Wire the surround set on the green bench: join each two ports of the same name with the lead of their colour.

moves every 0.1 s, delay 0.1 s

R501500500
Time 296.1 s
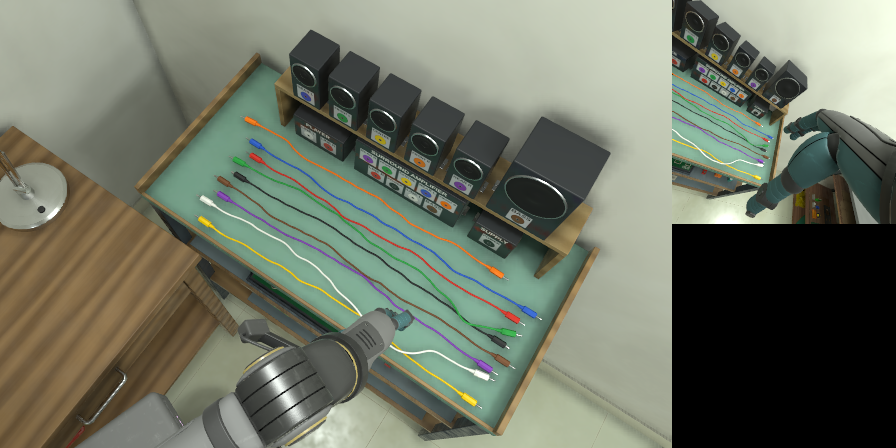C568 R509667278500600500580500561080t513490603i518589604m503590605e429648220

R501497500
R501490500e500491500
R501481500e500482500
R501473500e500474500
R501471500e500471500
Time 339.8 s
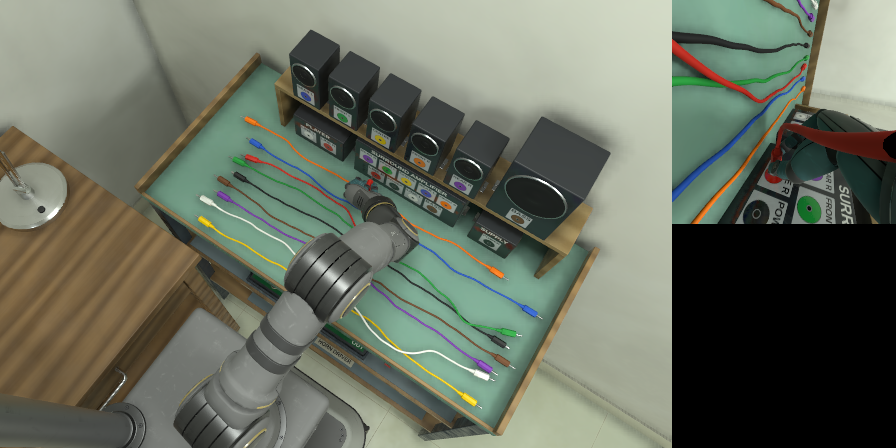C568 R518759376532565568411497545002t511529605i513548606m506537553e498664297

hold
Rt501509497
hold
R500499499
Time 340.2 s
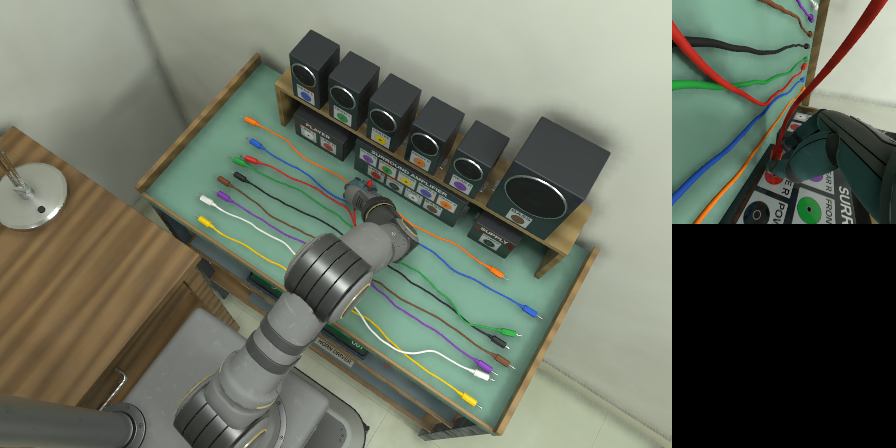C568 R518759376532565568411497545002t513529605i513549606m506537554e498664297

R498498496499501501500
R495495492497503502500
R493491487495505504500t500508498i502491497m500500501
R491487484494506505500
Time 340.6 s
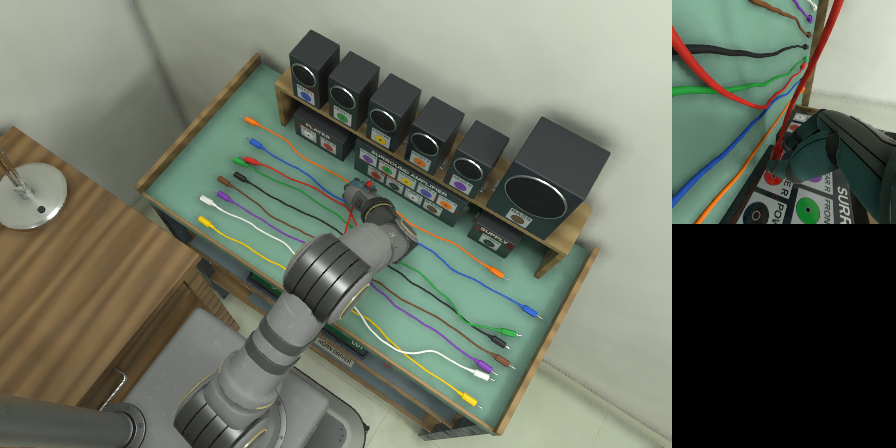C568 R517759375533566567411496546002t513529605i513550606m506537554e498663297

R492486484494505505500
R493486484495505504500
R496484477497506502500
R500481467499509501500
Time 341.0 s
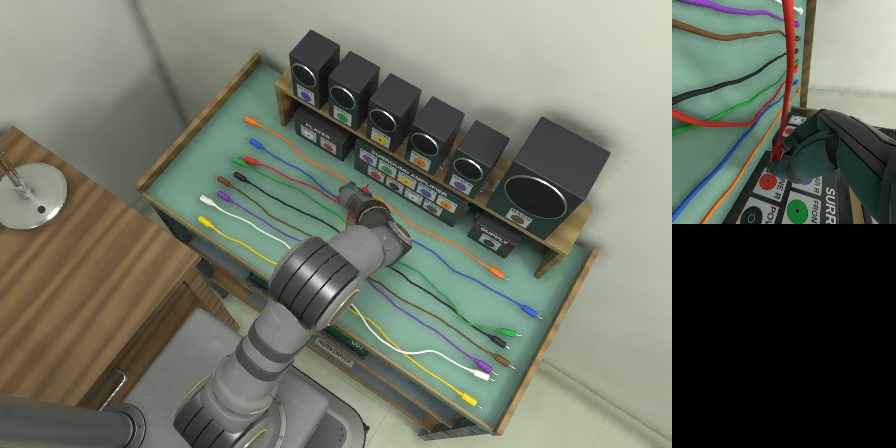C568 R514755370533572561415495552002t512528605i514549606m506537555e494657293

R507479455500514500500
R514480447500518500500t501510497i501490497
R519481441500522500500t501511496i501489496m500500499
R523482439500523500500t501513496i501488496
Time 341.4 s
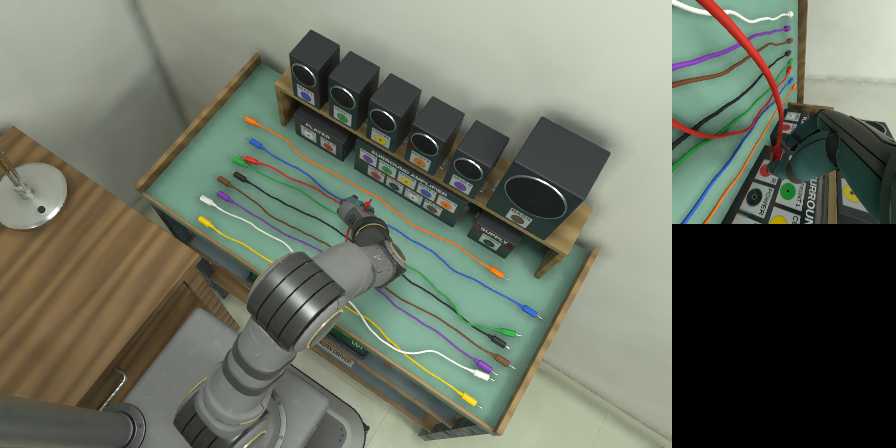C568 R516749357540572556422495563002t512528605i514549606m506537555e489649285

R525482439500524500500t502514496i502486495m500500498
R528484441500525500500t502515495i502485494
R534488448500525500500t503516495i503484494
R539493455500525500500
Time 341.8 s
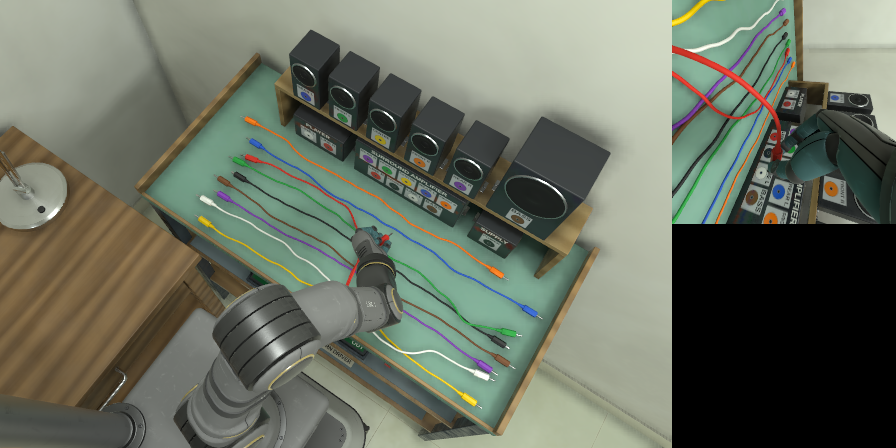C568 R524743337553572544441495580001t511529605i513549606m506537553e482642274

R543499460499525500500t503515495i503485494
R546505463499525500500t502510497i501489496
R550511467500525500500t502507498i500492497
R555517473500525500500t502508498i500491497m500500501
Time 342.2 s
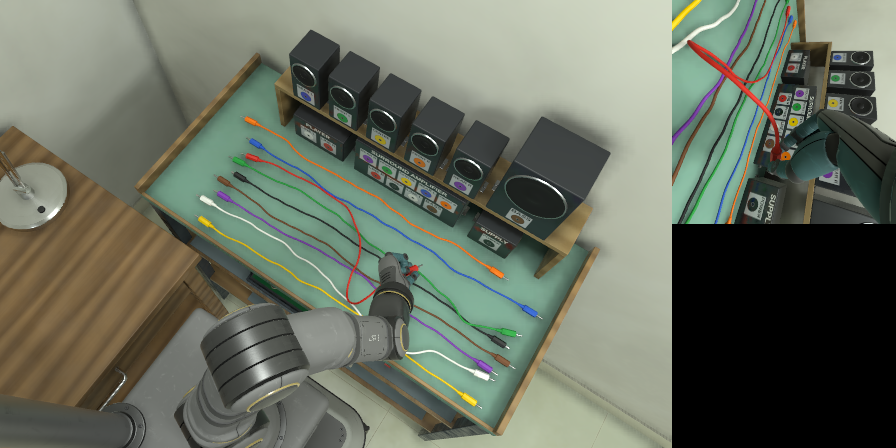C568 R537742323563572528465495593001t511529605i515549606m506537553e481641270

R560522480500526499500t502510497i500490496
R563525485499526499500t502512496i501488496
R565526489499525499500t502513496i501487496m500500499
R565526490500525499500t502514495i502486495
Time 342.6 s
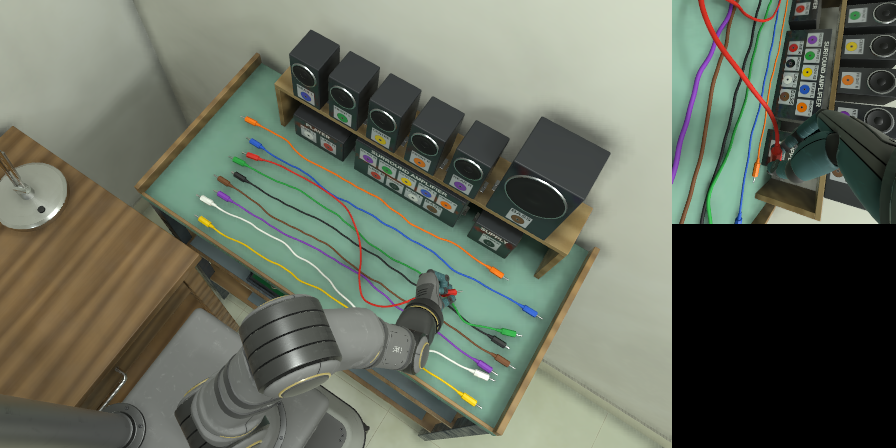C568 R555748315568572509492495600002t511529605i513549606m506537554e490645275

R565526491500524499500t503515495i503484494
R560526492500523499500
R549527494500521499500
R536525497500517500500
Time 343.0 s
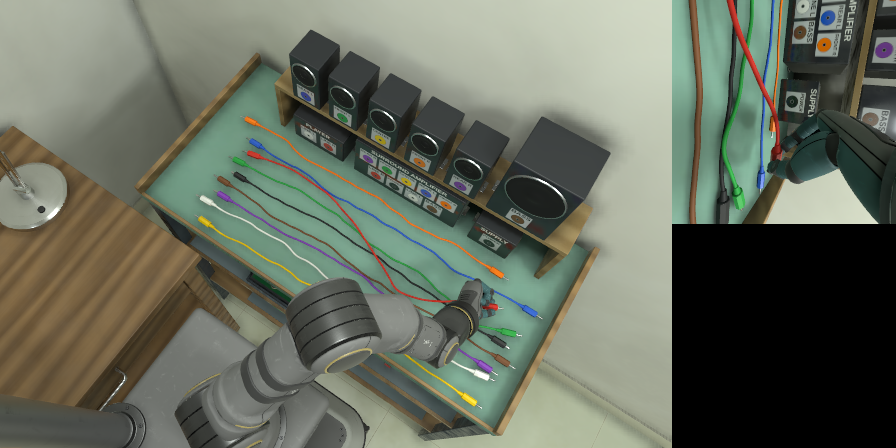C568 R576756311569572491518495598001t512529605i514549606m506537553e501655282

R521520499500513500500
R511513501500508500500
R504507502500505499500i501485494
R501503501t502511497i500489496
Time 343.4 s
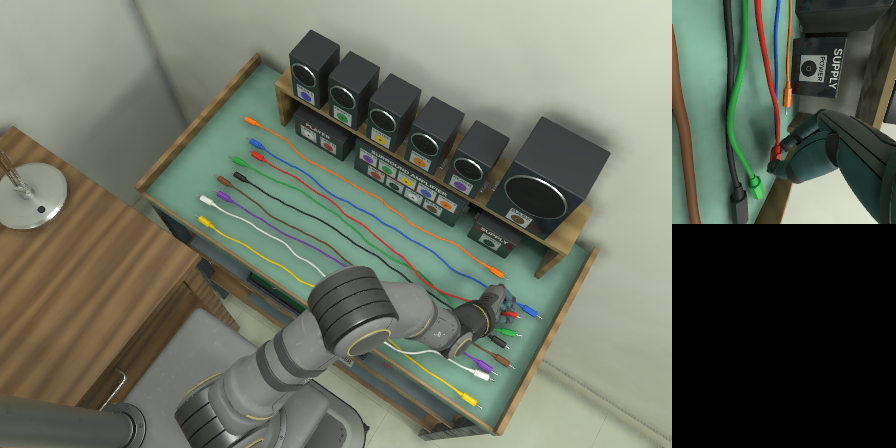C568 R585763309566572480534495594001t512529605i515549606m506537553e506662287

Rt501508498i500492497
Rm500500501
hold
Rm500500502
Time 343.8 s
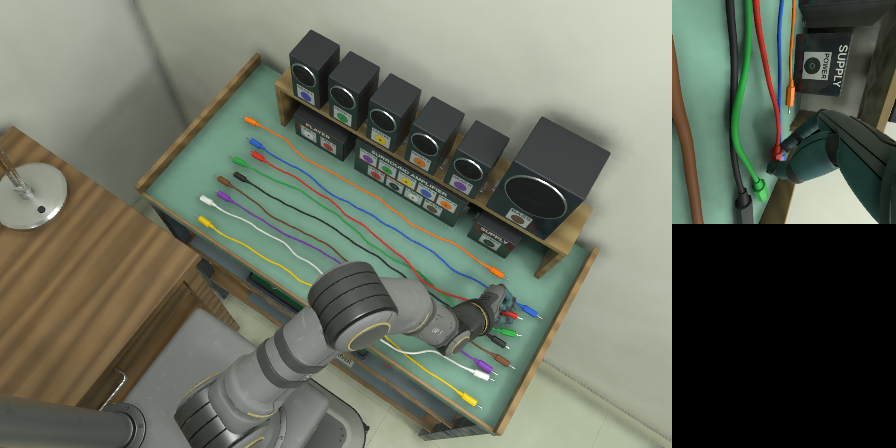C568 R585764310566572478536495593002t512528605i513549606m506537553e505663288

Rt501506499i501495499m500500501
Rt500501500i500499500m500500499
Rt500499500i500501500
Rt500498500m500500499
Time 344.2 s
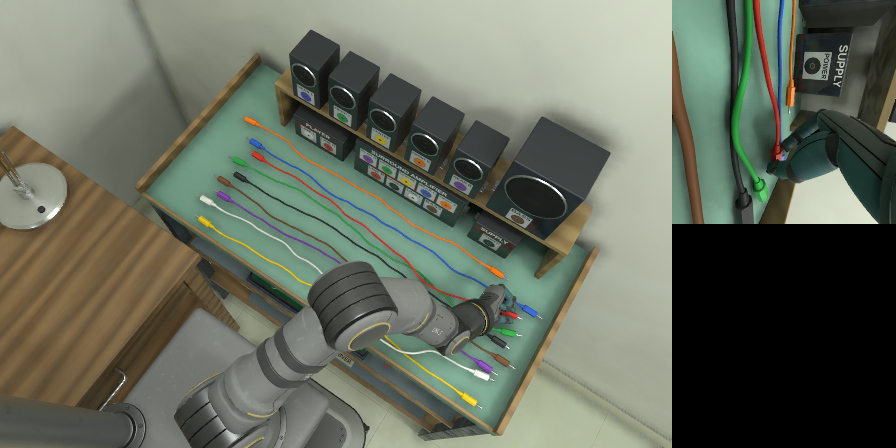C568 R585764310566572478536495593003t512528605i513550606m506537554e505663289

Rt500498500i500502500
Rt500497500i499502500
Rt500494499i499507499m500500502
Rt501495499i500507499m500498503
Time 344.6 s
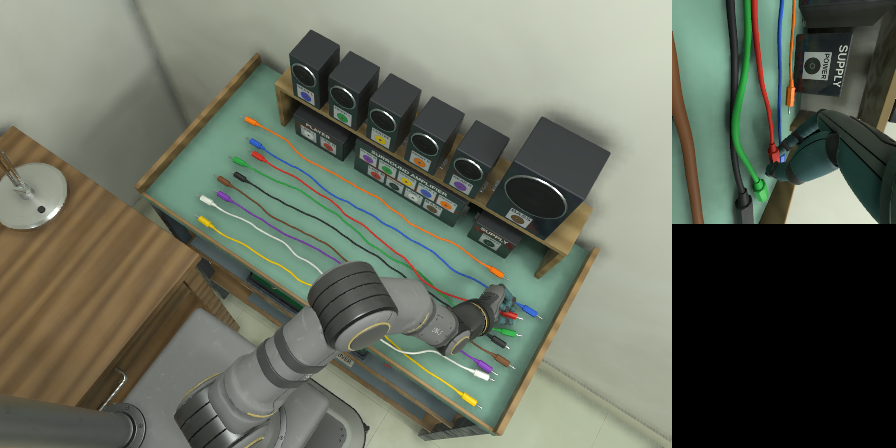C568 R585764310566571478536495593006t511526605i513551606m506537553e505663289

Rm500499506
Ri500502500m500500503
Rm499500505
Rm499500504
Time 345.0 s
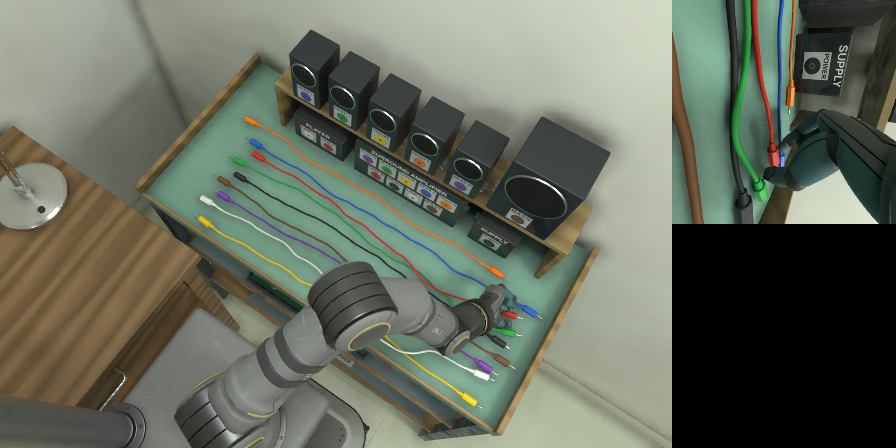C568 R585764310566571478536495593013t512521604i513558605m506536558e505663289

R500498500m500500502
R500494500m500500502
R500489500
R500486500
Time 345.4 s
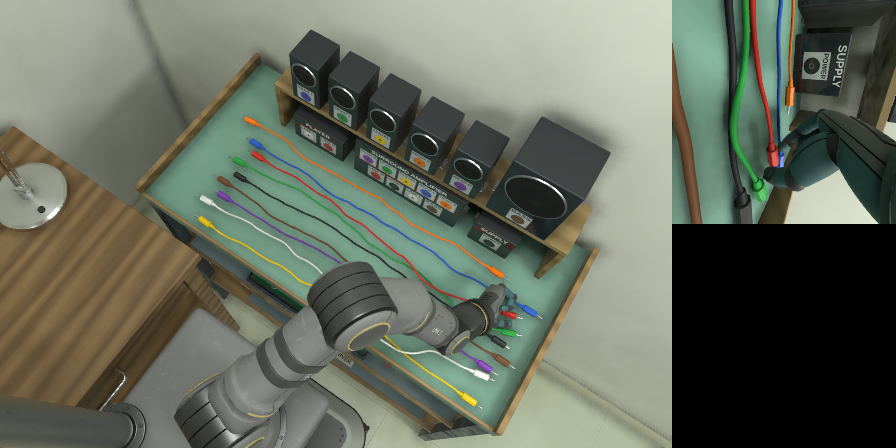C568 R585764310566571478536495593013t512521604i513558605m505536561e505663288

R501486500m500501501
hold
R500495500
R500498500
